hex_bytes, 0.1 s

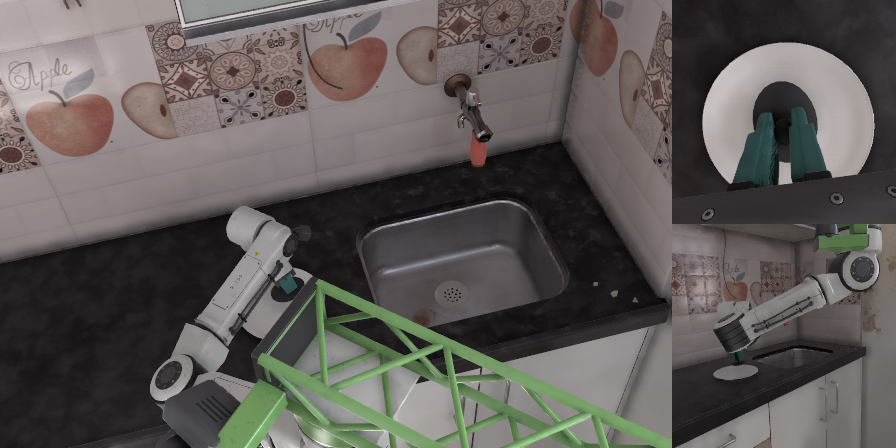R -207 1426 1080, 20 97 13, 54 0 -84, 16. Camera 2326, -5 75 66, 100 7 0

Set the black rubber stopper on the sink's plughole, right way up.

93B83C8267FA7FF81DDDF
